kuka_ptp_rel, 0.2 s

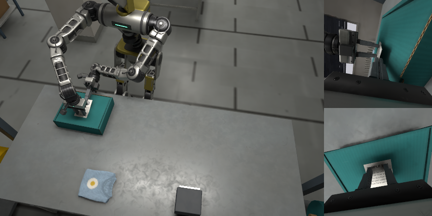R joints 85 15 -99 58 92 -79 36, 561 -97 90, 0 0 -100, 14 -99 0, 33. L joints 57 -12 -106 77 -15 -101 17, 471 -109 97, 97 12 -21, -20 -3 -98, 0. Torso joints 427. Base. Camera 1050 564 1207, -51 -18 -84, -33 94 0

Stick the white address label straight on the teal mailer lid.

R: PTP_REL {A1 -0.25, A2 -0.03, A3 -0.03, A4 -0.24, A5 -0.13, A6 0.24, A7 0.08}
L: GRIP(3.5)
